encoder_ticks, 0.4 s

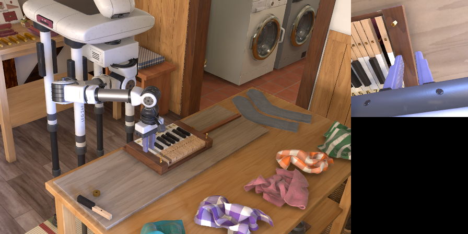R joints 84 102 -76 115 -73 97 31, 624 -177 104, 0 0 -100, 4 -100 0, 22. Torso joints 579. Base. Camera 1625 -1131 1043, -58 64 -50, 71 70 7
3009,3211,1183,3359,1220,3152,2400,22,579,0,0,2048

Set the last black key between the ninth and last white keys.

3034,3195,1148,3157,1165,3178,2124,22,579,0,0,2048
